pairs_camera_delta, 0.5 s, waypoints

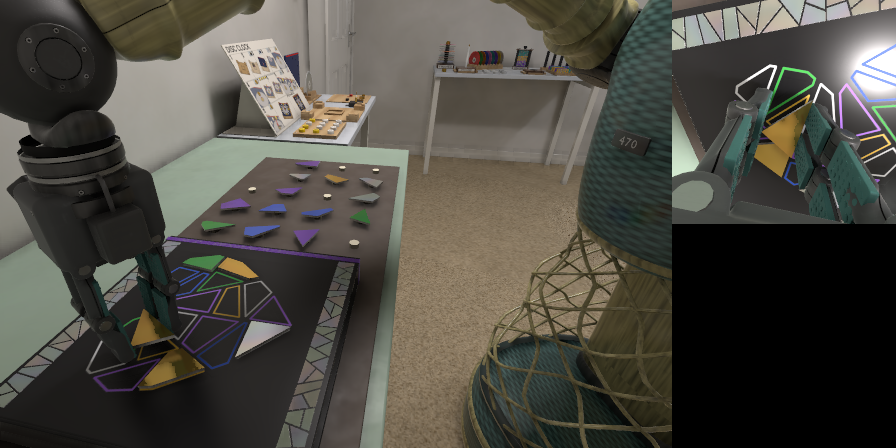R -192 92 344, 0 87 50, 62 -39 68, 33. Camera 1110, 0 -87 -50

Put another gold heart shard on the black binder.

position x=+0 y=+2 z=+3 grip=-4
